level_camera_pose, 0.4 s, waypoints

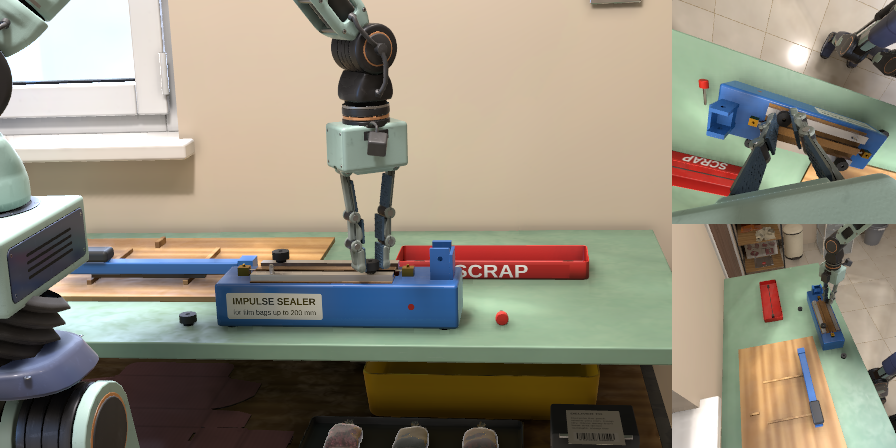R 28 399 1480, -1 100 1, -92 0 -40, 22. Base. Camera 504, -1 23 97, 100 5 0
R507600620499600501408500460022 B500500500

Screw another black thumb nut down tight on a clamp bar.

R507600620499600501412499548015
